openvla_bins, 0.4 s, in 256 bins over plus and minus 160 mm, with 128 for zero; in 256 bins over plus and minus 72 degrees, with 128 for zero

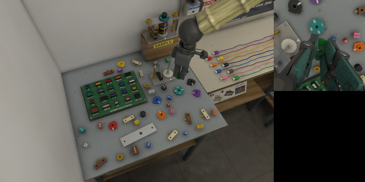R 190 -80 881, 2 54 84, -44 76 -48, 15. Base. Camera 1679, -2 -54 -84

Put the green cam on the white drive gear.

111 58 148 128 125 124 21 128 128 128
